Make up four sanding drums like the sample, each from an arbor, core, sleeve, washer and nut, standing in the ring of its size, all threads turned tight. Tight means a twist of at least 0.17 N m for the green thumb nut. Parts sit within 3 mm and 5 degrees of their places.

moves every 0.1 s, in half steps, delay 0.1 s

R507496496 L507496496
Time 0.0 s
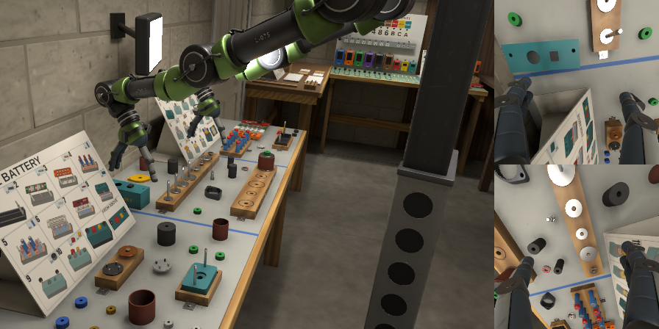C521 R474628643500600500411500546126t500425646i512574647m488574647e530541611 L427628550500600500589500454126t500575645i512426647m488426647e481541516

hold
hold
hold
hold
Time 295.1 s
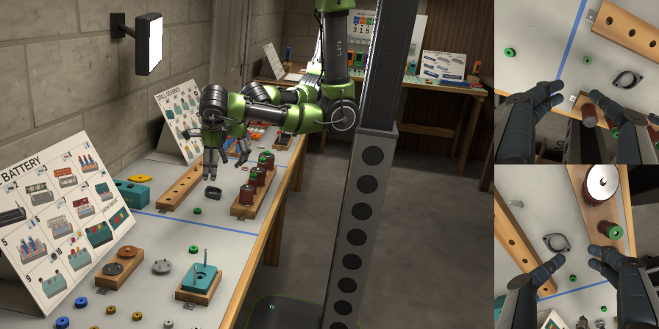C521 R497628585501600500589499455033t500474645i512525646m488524646e570574643 L482624549500600499491501600037t500528645i512473646m488473647e569572545

R423498400498448501500 L473498415498448501500
R423498400498448501500 L476498415498450501500
R425502401498448501500 L478498413500450500500
R427506407498450504500 L479498412500450500500
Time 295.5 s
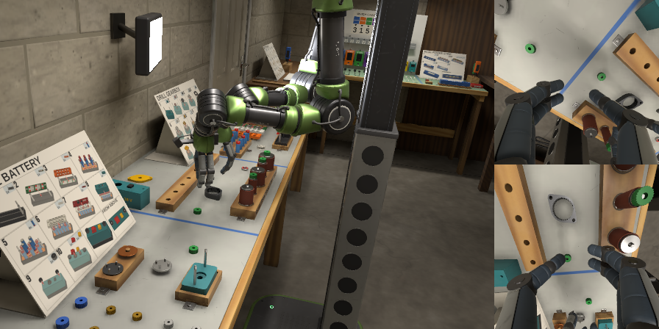C521 R485628569501600500598499481033t500474645i512525646m488524646e560571632 L478624536500600499464501593037t500528645i512473646m488473647e566572548

R440514422498450504500 L482498412501450502500
R454518442498452504500 L483498414500450503500
R474516464498464501500 L487498421498450501500
R488510484498478501500 L489496433498452501500
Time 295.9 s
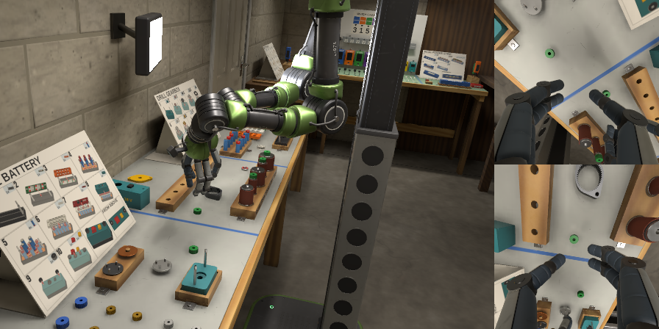C521 R476630557500600501600500507033t500474645i512525647m488524646e552567622 L474624522500600500441500581037t500528645i512473646m488473647e561573549

L495498454498464501500
hold
hold
hold
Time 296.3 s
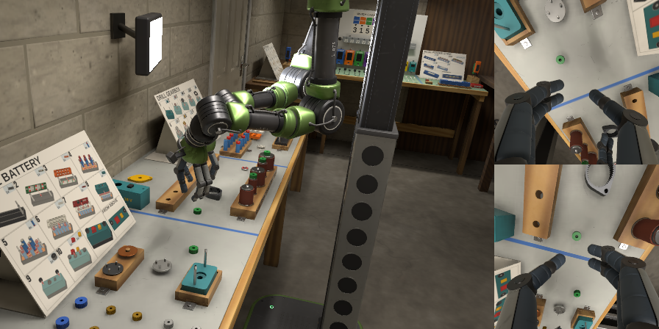C521 R475631556500600500599500514033t500474645i512525647m488524646e550566621 L473624515500600500427500568037t500528645i512473646m488473647e559573549

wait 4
R504498502 L503496503
R505496503
hold
hold
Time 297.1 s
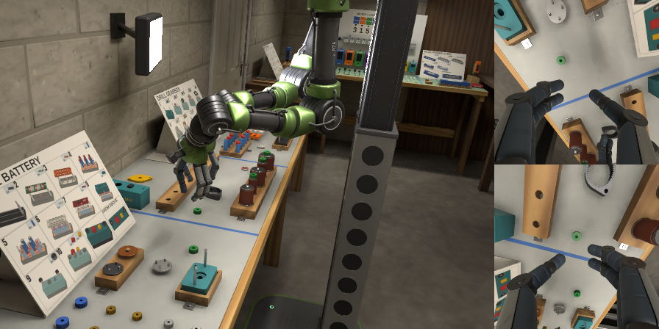C521 R475631556500600500599500514033t500474645i512525646m488524646e550566622 L473624515500600500427500568037t500528645i512473646m488473647e559573549

L504498502
hold
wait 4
R500524503
R498550504
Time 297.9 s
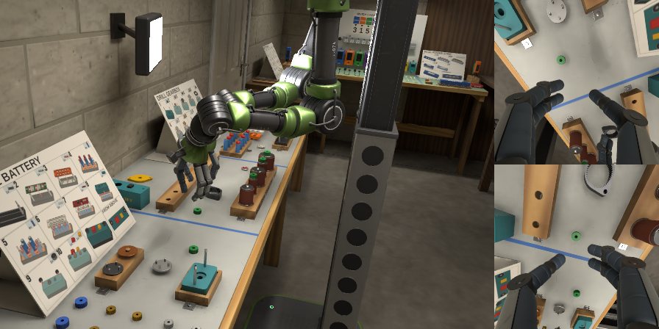C521 R475631556500600500599500514033t500474645i512525647m488524646e551567622 L473624515500600500427500568037t500528645i512473646m488473647e559573549

R498582504
R498600504
R500606503
R503602503t500504500i500496500m500496500
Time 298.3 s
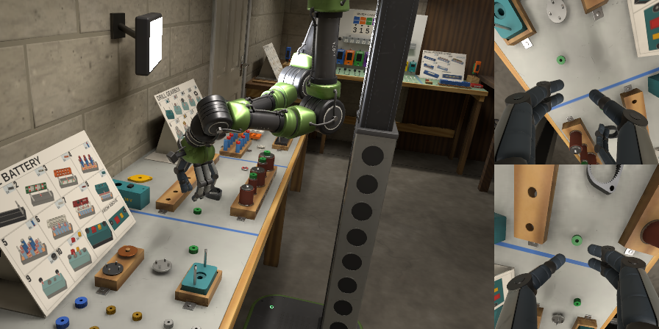C521 R474643556500600501599500514033t500474645i512525647m488524646e548565619 L473624515500600500427500568037t500528645i512473646m488473647e559573549

R504584502t500505500i500495500m500495500
R504566502i500495500
R504542502t500505500i500495500m500495500
Rt500505500i500495500m500495500
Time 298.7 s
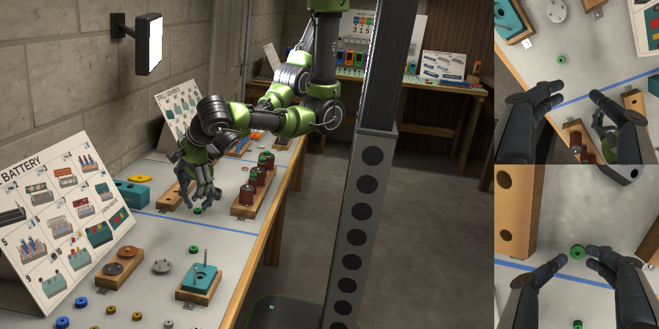C521 R474655556500600501599500514025t500479645i512521647m488520646e545563616 L473624515500600500427500568037t500528645i512473646m488473647e559573549

Ri500495500m500495500
Rt500499500i500499500m500495500
Rt500502499i500498499m500499499
Rt500509497i500494498m500495498
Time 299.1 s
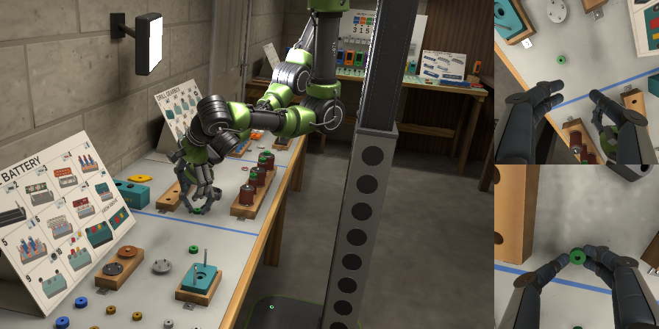C521 R474658556500600500599500514018t500481646i512517647m488516647e544562615 L473624515500600500427500568037t500528645i512473646m488473647e559573549

Rt500515494i500490496m500491496
Rt500516493i500488496m500489496 L501498502
Rt500514494
Ri500487496
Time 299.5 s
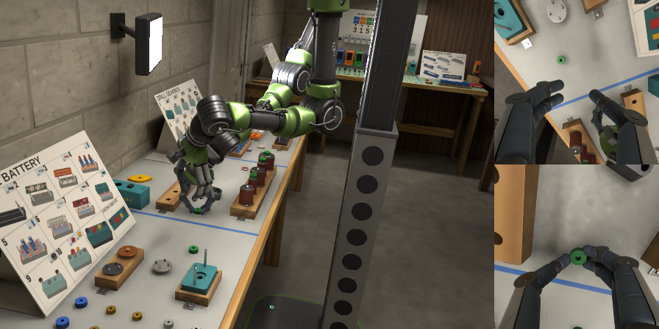C521 R474658556500600500599500514015t500484644i512517646m488515646e544562615 L473624515500600500427500568037t500528645i512473646m488473647e559573549

R501498502t500513495
R503486503
R503470503500498500500
R503446503500494500500
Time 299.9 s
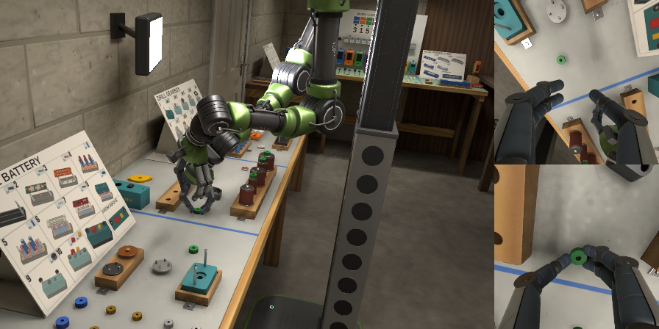C521 R474658556500600500599500514015t500485644i512517646m488515646e544562615 L473624515500600500427500568037t500528645i512473646m488473647e559573549

R504422502500490500500
R507398505500488500500
R516380512500486500500
R532378531500486500500
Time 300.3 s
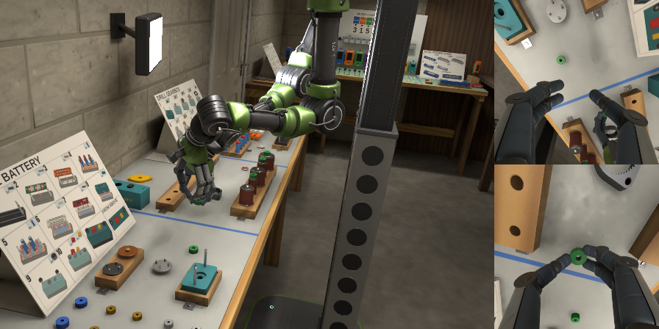C521 R474648556500600500598500517015t500485644i512517646m488515646e548565619 L473624515500600500427500568037t500528645i512473646m488473647e559573549

R553388549499486498500
R576416572499486498500
R592446587500486500500
R604472598500484500500
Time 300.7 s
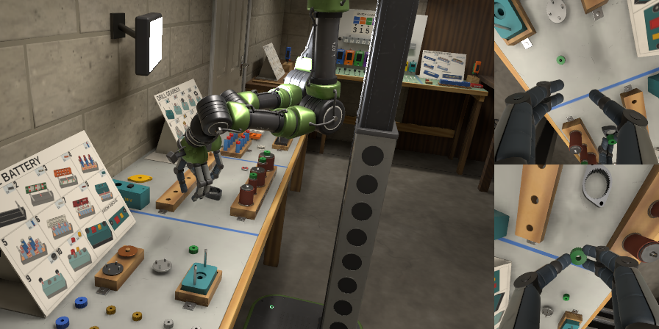C521 R480631562500600499597500524015t500485644i512517646m488515646e557570629 L473624515500600500427500568037t500528645i512473646m488473647e559573549

R608488602502484499500
R609496604502484499500
R609498604502486499500
R608500602502486499500
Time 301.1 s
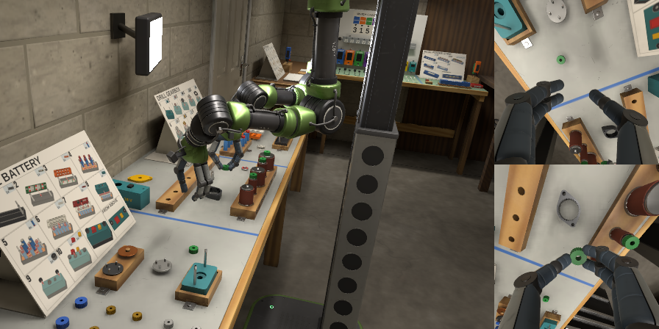C521 R495627577500600499595501532015t500485644i512517646m488515646e572574646 L473624515500600500427500568037t500528645i512473646m488473647e559573549

R608502602500486500500
R603508596500486500500
R596514589500486500500
R575524570500486500500
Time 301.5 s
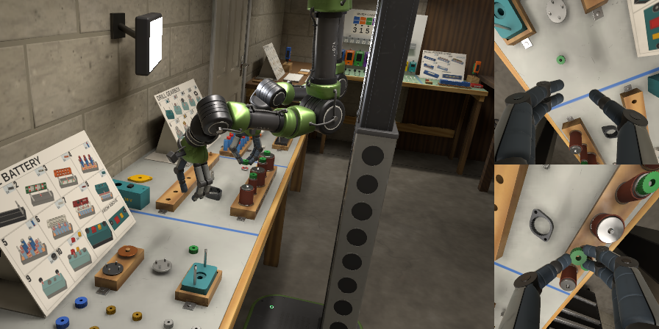C521 R513628595499600500592501540015t500485644i512517646m488515646e592571666 L473624515500600500427500568037t500528645i512473646m488473647e559573549

R553530549502486499500
R531526529t500512496i500486495
hold
hold
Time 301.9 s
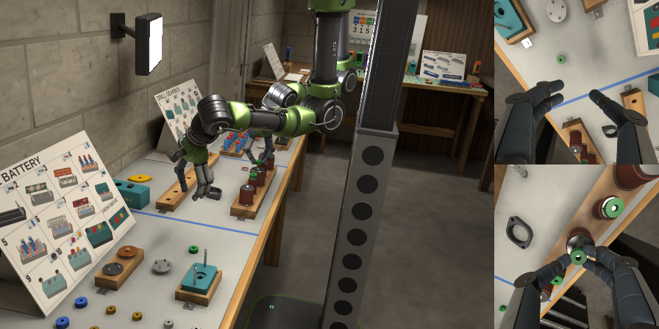C521 R521632602500600500589500546015t500484644i512517646m488515646e597569671 L473624515500600500427500568037t500528645i512473646m488473647e559573549

hold
hold
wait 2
R502500499
hold
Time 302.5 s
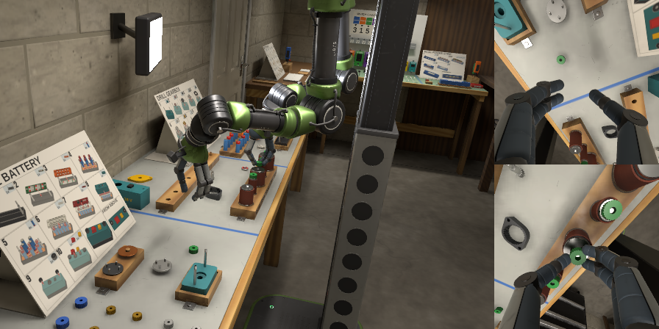C521 R522633603500600500589500547015t500484645i512516646m488515646e598569672 L473624515500600500427500568037t500528645i512473646m488473647e559573549

R500502497
hold
R500500500
hold
hold
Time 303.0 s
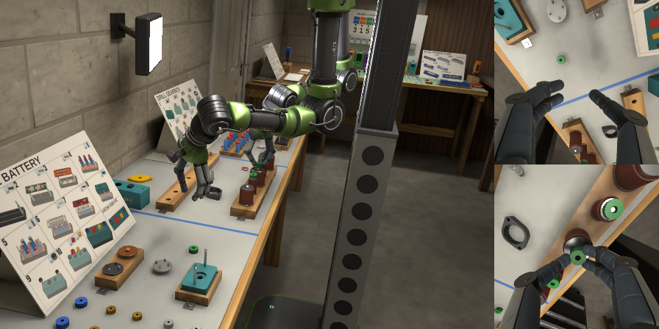C521 R521633603500600500589500547015t500484645i512516646m488515646e598569671 L473624515500600500427500568037t500528645i512473646m488473647e559573549

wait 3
R501502502
R501504502
R501508502
R503510500
R503512500498500501500
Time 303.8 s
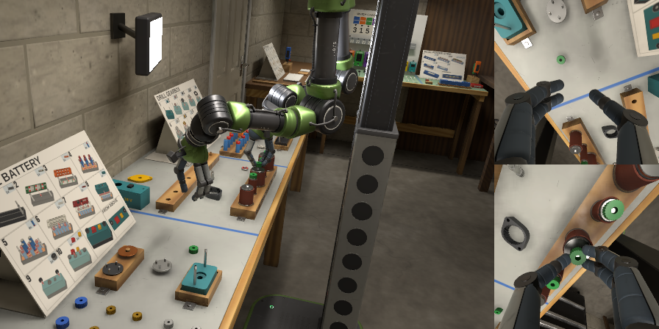C521 R521634603500600500589500547015t500484645i512516646m488515646e598569671 L473624515500600500427500568037t500528645i512473646m488473647e559573549

R502510499
hold
hold
R501502502
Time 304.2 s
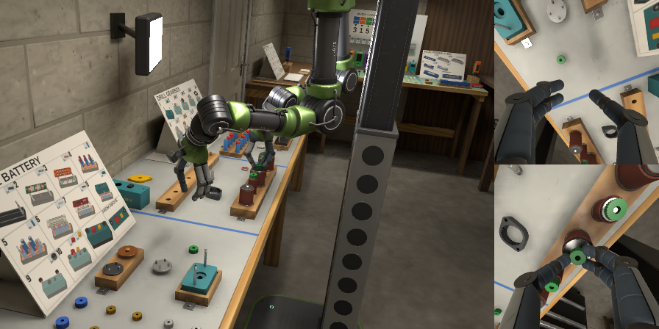C521 R522635603500600500589500547015t500484645i512516646m488514646e598569671 L473624515500600500427500568037t500528645i512473646m488473647e559573549

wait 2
L505504482500498500500t500498500i500502500m500502500
L511510461t500494498i500504499m500505499
L518520439t500498500i500502500m500502500
L520526429t500493498i500505499m500505499
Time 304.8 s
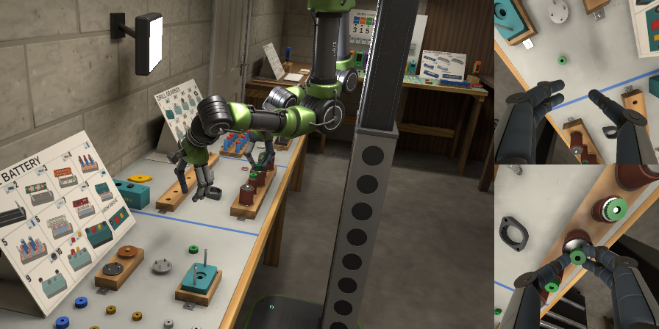C521 R522635603500600500589501547015t500484645i512516646m488514646e598569671 L474625512500600500426500567032t500524645i512475646m488476646e557573549

L519532433t500502501i500500501m500499501
L515532450
L511524470
L505514485m500499500
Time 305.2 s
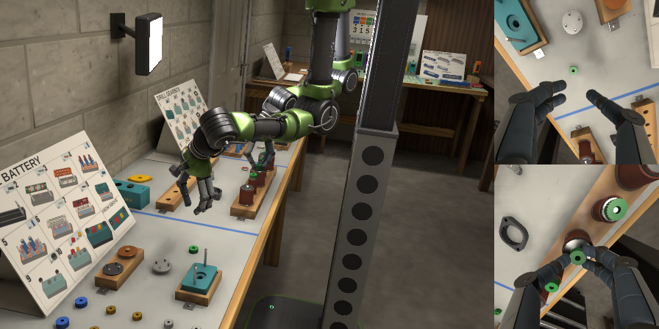C521 R522635603500600500589500546015t500484645i512516646m488514646e598569671 L477629503500600500426500567031t500524645i512476647m488476647e554574548

hold
hold
hold
hold
hold
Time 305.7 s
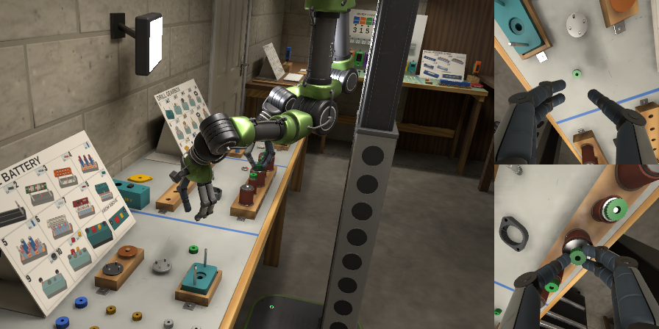C521 R522635603500600500589500546015t500484645i512516646m488514646e598569671 L477631501500600500426500567033t500526645i512476647m488476647e554574548

hold
L500500500
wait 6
L503524503500498500500
L502550506
L504584507502498499500
L502602506
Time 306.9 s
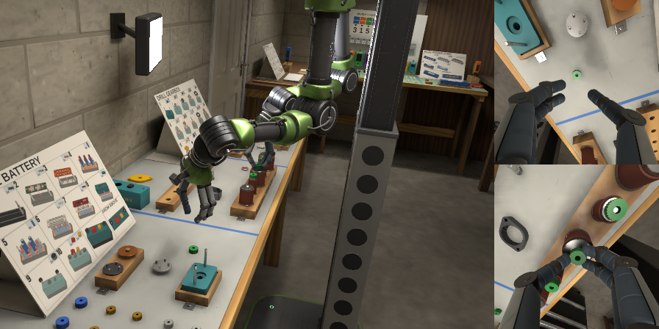C521 R522635603500600500589501546015t500484645i512516646m488514646e598569671 L477634501500600500426500567033t500526645i512476647m488476647e554574548

L503608503
L501604502t500496500i500505500m500505500
L501588502t500495500i500506500
L501570502t500495500i500506500m500506500
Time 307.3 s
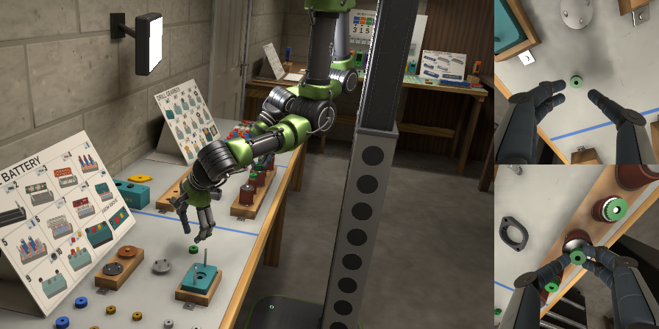C521 R522635603500600500589500546015t500484645i512516646m488514646e598569671 L477651502500600501425500567029t500524645i512478647m488478647e551574546

L501544502t500495500i500506500m500506500
Lt500495500i500506500m500506500
Lt500495500i500506500m500506500
Lt500499500i500501500m500501500
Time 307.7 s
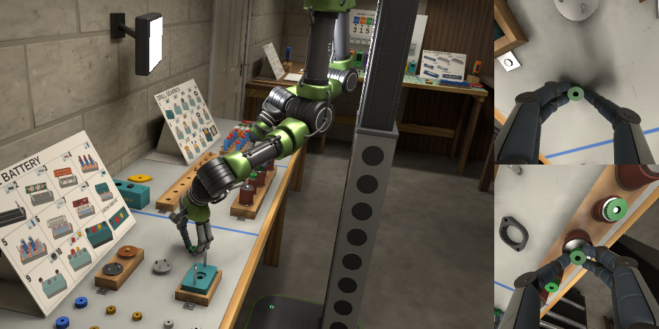C521 R522635603500600500589501547015t500484645i512516646m488514646e598569671 L477658502500600500425500567018t500519646i512484647m488483647e550574545

Lt500493498i500505498m500505498
Lt500487495i500510496m500510496
Lt500484493i500513495m500513495
hold
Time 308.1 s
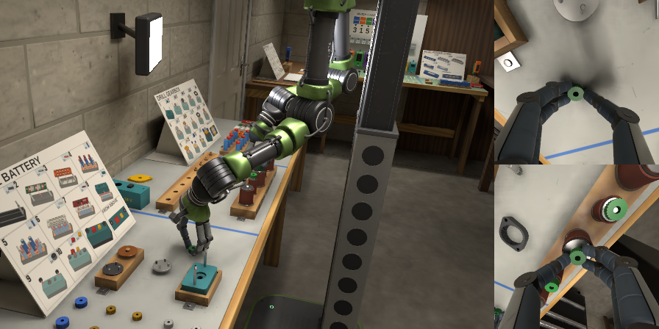C521 R522635603500600500589501546015t500483645i512516646m488514646e598569671 L477658502500600500425500567016t500517645i512485647m488484647e550574545

Li500513495m500513495
Lt500485494
Ri500487494m500492497 L501500502
L501488502
L501470502
L501442502
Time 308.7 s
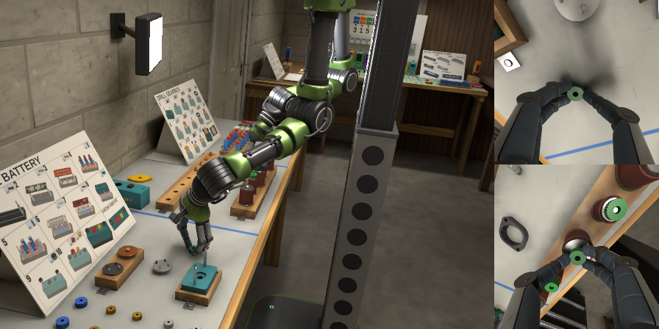C521 R522635603500600500589501546015t500483645i512516646m488514646e598569671 L477658502500600500425500567015t500517645i512485646m488485646e550574545

L501418502
L501392504
L498374510
L488372529
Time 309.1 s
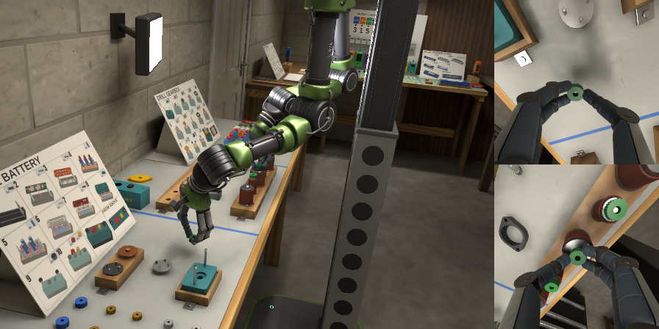C521 R522635603500600500589500546015t500483645i512516645m488514646e598569671 L477648502500600500425500567015t500517645i512485646m488485646e553574547

L479384555
L470418590
L461454616
L462480636
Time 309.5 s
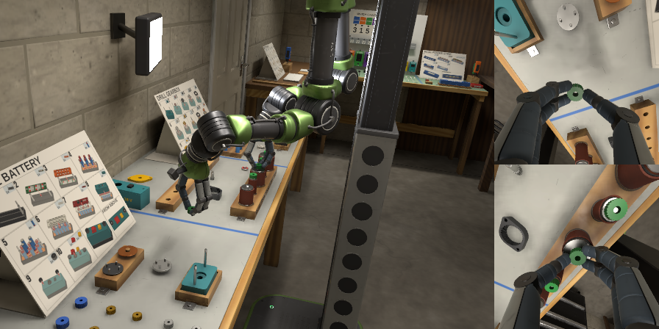C521 R522635603500600500589500546015t500483645i512516645m488514646e598569671 L473629510500600500425500567015t500517645i512485646m488485646e558573549

L465494645
L474498650
L484498652
L497498651
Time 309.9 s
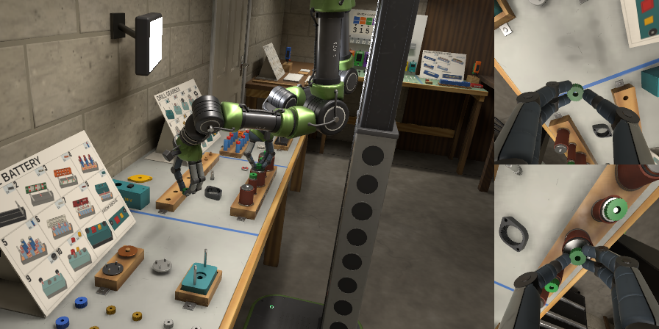C521 R522635603500600500589501546015t500483645i512516645m488514646e598569671 L468627532501600499425501567015t500517645i512485646m488485646e563573546

L511500650
L540500637
L571500618
L606500588
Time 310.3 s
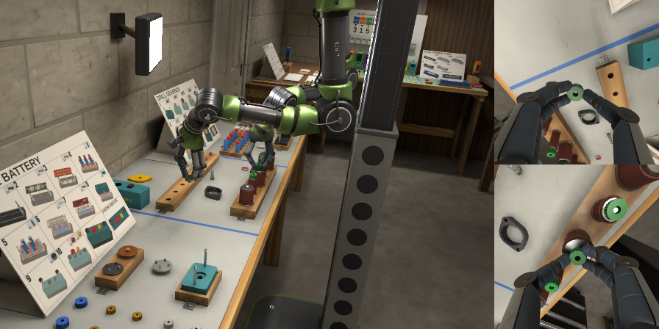C521 R522635603500600500589501546015t500484645i512516645m488514646e598569671 L469627552501600499425501567015t500517645i512485646m488485646e568572543

L628500558
L644500534
L649500516
L644504507
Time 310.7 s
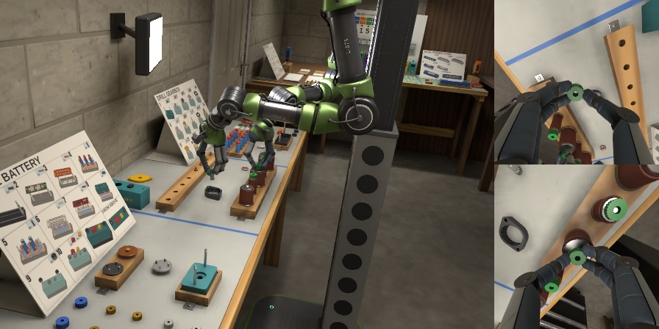C521 R522635603500600499589501547015t500483645i512516645m488514646e598569671 L489627564500600500425500567015t500517645i512485646m488485646e588565532

L633512501
L605524499
L575532498
L541528499
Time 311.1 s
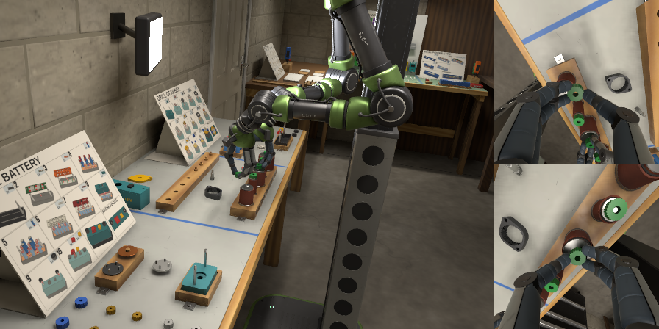C521 R522635603500600500589501547015t500483645i512516645m488514646e598569671 L508629565500600500425500567015t500517645i512485646m488485646e600555520

hold
hold
hold
Rt500514494i500488496
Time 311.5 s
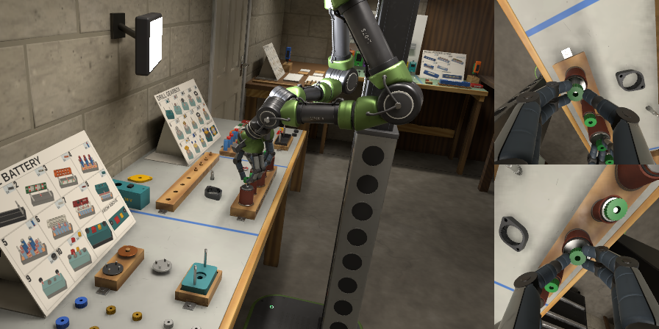C521 R522635603500600500589501546015t500483645i512516645m488514646e598569671 L512632564500600500425500567015t500517645i512485646m488485646e600554518

hold
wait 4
L501504502
L501508502
L501512502
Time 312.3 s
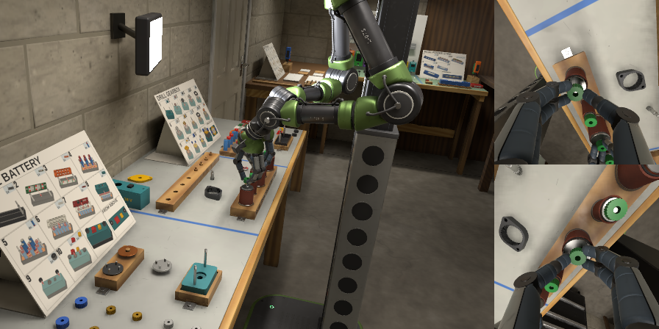C521 R522635603500600500589501547015t500484644i512516646m488514646e598569671 L512633564500600500425500567015t500517645i512485646m488485646e600554518

L500512500
L500512500
L500512500
hold
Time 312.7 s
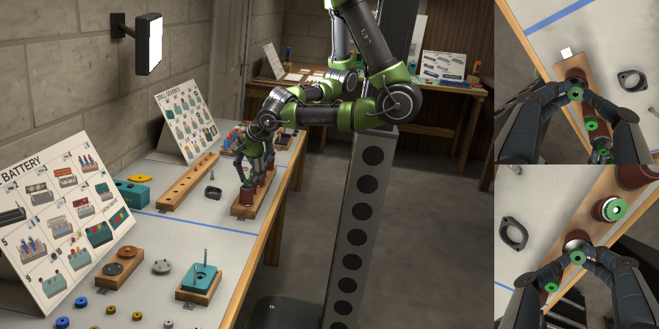C521 R522635603500600500589501547015t500484644i512516646m488514646e598569671 L512634564500600500425500567015t500517645i512485646m488485646e600554518

hold
hold
R500502500499526498500 L502502499500526500500
R501502502500552497500 L503502500500552500500t500486495m500512496
R498502501500574500500t500512495i500488496 L501502502500576500500
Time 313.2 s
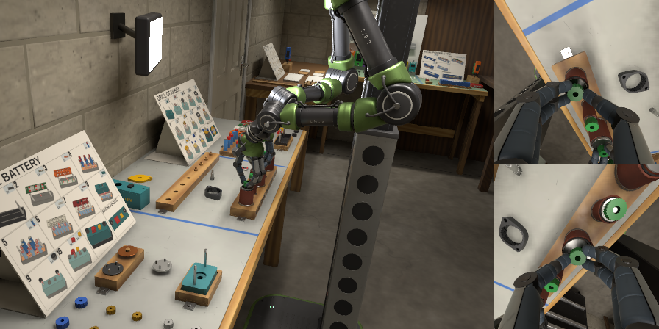C521 R522635603500600499591500542015t500484644i512516646m488514646e597569671 L512635564500600500429500570015t500517645i512485646m488485646e601555521

R500502503500596500500 L500502503500596500500
R498502501500618500500t500512496i500489496m500493498 L500502503501618502500t500487495i500512496m500511497
R498502501500638500500 L500502503503638500500
R498502501501652502500 L501502502503650500500m500510496
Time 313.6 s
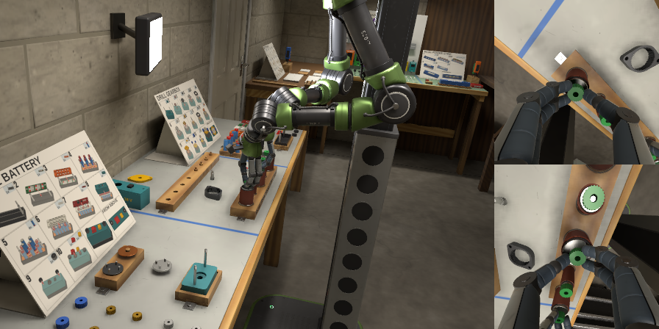C521 R522635603501600499600499493015t500483644i512516646m488514646e591571669 L512635564500600498472502596015t500517645i512485646m488485646e598559533

R500502503503658500500 L501502502503656497500
R501502502503658500500 L502502499503658497500
R501502502503634500500t500506498i500495498m500496499 L502502499502634496500t500494498i500506498m500505499
R501502502504590499500t500501500i500500501m500500501 L500502500502588496500t500499500i500500501m500500501
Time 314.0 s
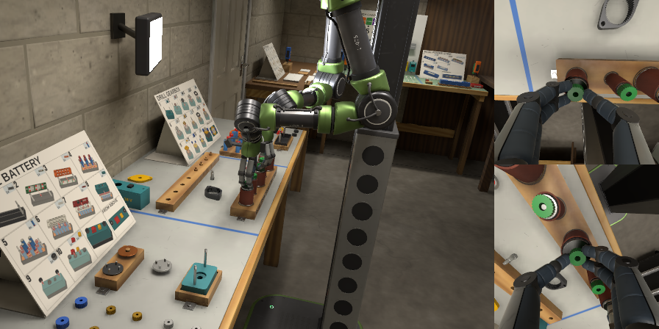C521 R522635603500600498571498430015t500483645i512516646m488514646e585573662 L513635564499600499541501591015t500517645i512485646m488485646e590564535

R501500502503524500500t500499500i500502500m500502500 L501502502500522497500t500501500i500498500m500499500
R501500502502454499500t500498500i500503500m500503500 L501500502502452499500t500502500i500497500m500497500
R500498500500400500500t500497500i500503500m500503500 L501498502500400500500t500503500i500496500m500496500
R502496499500368500500i500502500m500502500 L501496502500370500500t500503500i500496500
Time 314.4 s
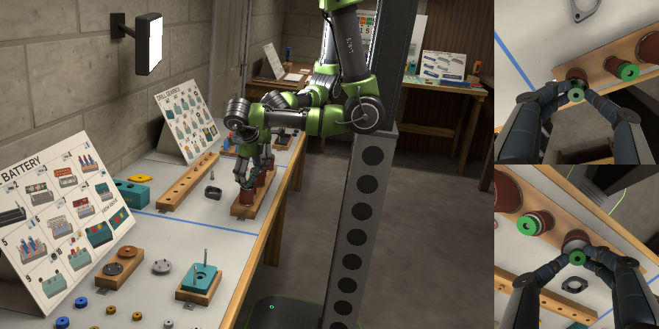C521 R522635603500600499549499413019t500481645i512518646m488516646e582574657 L512635564500600500564500577019t500520645i512484647m488483647e585566535

R502496499500356503500 L501496502500358500500t500503500
R500496500500352503500t500499500i500501500m500503500 L500496500500352500500t500501500i500497500m500497500
R499496498498358504500t500499500i500502500m500503500 L499496498501358502500
R497496497498372504500 L499496498501372502500
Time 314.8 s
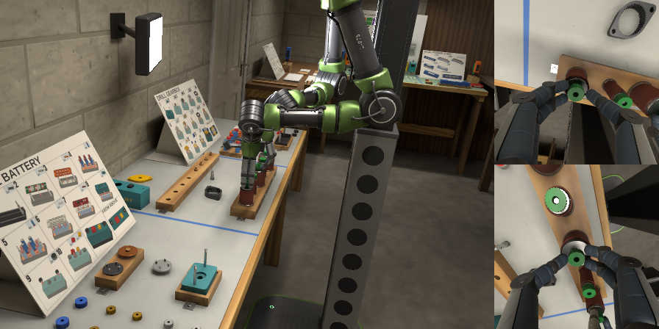C521 R522635603502600500597498475024t500479645i512520646m488519646e590571668 L512635564501600499489501599027t500523645i512479647m488479647e598559534

R497496497498386504500 L499498498501386504500
R497498497498412504500t500504500i500496500m500496500 L498498501501410504500t500495500i500506500m500506500
R496500498497444503500 L497500503
R497502500497488503500m500496500 L497500503503488503500t500501500i500506500m500506500
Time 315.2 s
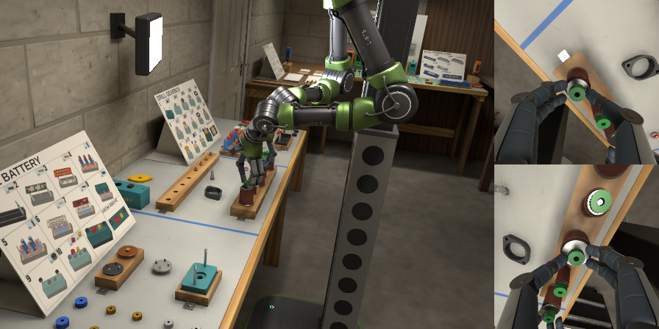C521 R522635603501600501595499533023t500479645i512520646m488519646e596569671 L512635564502600499436502577023t500521645i512481647m488480647e601555522

R498502501498532501500t500498500i500496500m500497500 L500504500501532502500t500499499i500501499m500501499
R500502503498568501500t500504499i500498499m500497499 L501504502500566500500t500494498i500503498m500503498
R500502503500596500500t500509497i500495498m500494498 L500502503501596502500t500488496i500507497m500507497
R498502501500618500500 L500500503501620502500t500487495i500508497m500508497
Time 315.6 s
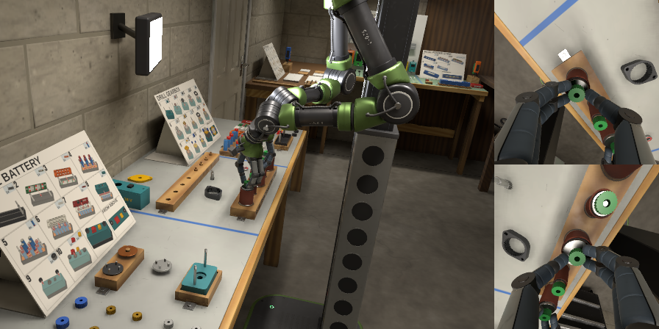C521 R522635603501600500597500525019t500480645i512517646m488516646e595569671 L512635564501600499442501582018t500519645i512484646m488484646e601556526

R498500501500634500500t500509497i500495499m500494498 L500500503503636500500t500488496i500509497m500510497
R500500500501644502500 L501500502503644500500
R500500500501648502500t500509497i500494498m500492497 L500500500502648499500
R500500500503650500500t500510496i500492497m500491497 L502500499502650499500
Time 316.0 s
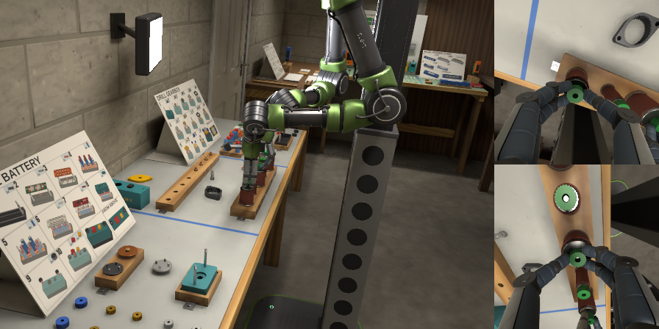C521 R522636603501600498592499460016t500483645i512516646m488516646e588572666 L512636565499600499504501600015t500517644i512485646m488484646e595561535

R500500500503626500500t500505498i500496499m500496499 L502498499500626497500t500494498i500504499m500505498
R500498500503584500500t500501500i500501500m500501500 L503498500502584496500t500499500i500499500m500499500
R500498500502520499500t500498500i500502500m500502500 L503498500500520497500t500501500i500498500m500498500
R500498500502452499500t500497500i500503500m500503500 L500498500500452497500t500503500i500497500m500497500
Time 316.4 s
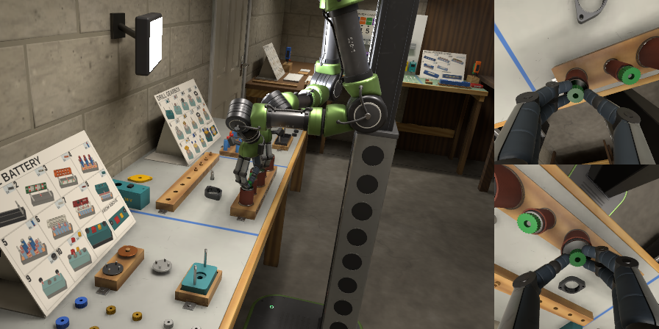C521 R522636603499600499546499411017t500482645i512516646m488516646e582574657 L512636564499600500567501574017t500518645i512485646m488484646e585566535

R500498500502400499500i500503500m500503500 L500498500499400498500
R502496499500368500500m500502500 L500496500500368500500i500498500m500498500
R503496500500356503500m500502500 L501496502500356500500
R502496499500350503500t500499500i500501500m500502500 L501496502501352502500t500500499
